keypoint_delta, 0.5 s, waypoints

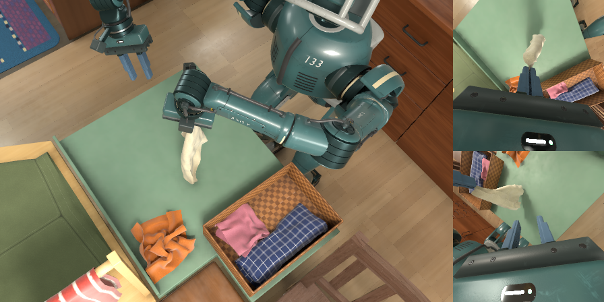R -176 925 635, 27 89 -37, -93 34 12, 34. L -54 934 495, -9 99 13, 98 11 -16, 2. Base. Camera 1212, 4 91 42, 100 -4 0

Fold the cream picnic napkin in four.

R496518512516483490525478461 L509501500487496517495497506
